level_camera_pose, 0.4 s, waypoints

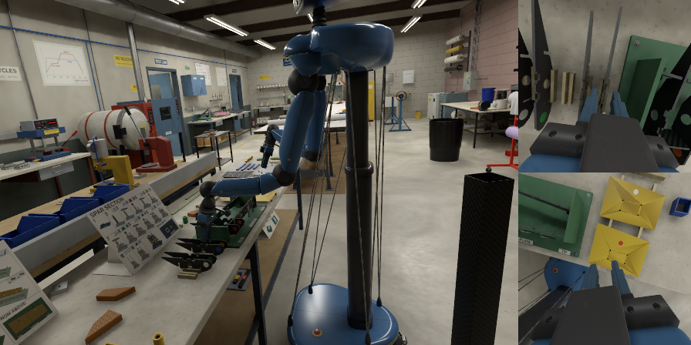R -10 431 1832, -33 94 -6, -17 0 99, 26. L -287 588 1229, -20 98 5, 27 0 96, 26. Base. Camera 1434, -2 25 97, 100 9 0
R497608708467594494483500599026 L428647557480598505527500596026 B500500500

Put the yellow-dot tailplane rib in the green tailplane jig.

L428652557480598505527500596026
